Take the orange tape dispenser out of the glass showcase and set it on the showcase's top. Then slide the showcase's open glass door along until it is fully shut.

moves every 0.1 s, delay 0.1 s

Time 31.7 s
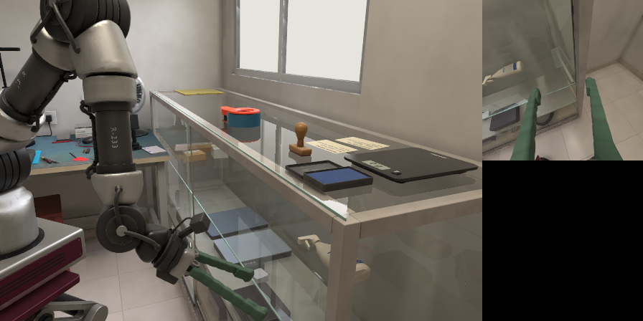C517 R509601390580558513517499401096e439481401

hold
hold
hold
hold
hold
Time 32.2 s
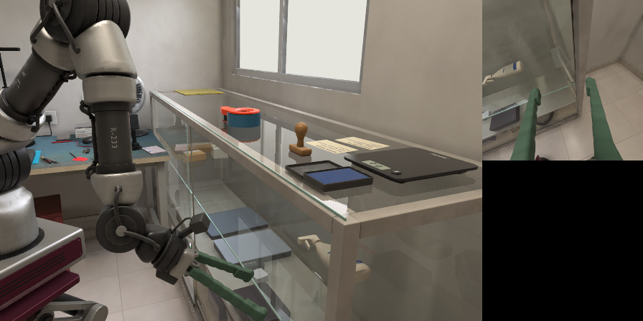C517 R509601390580558513517499401096e439481401

done
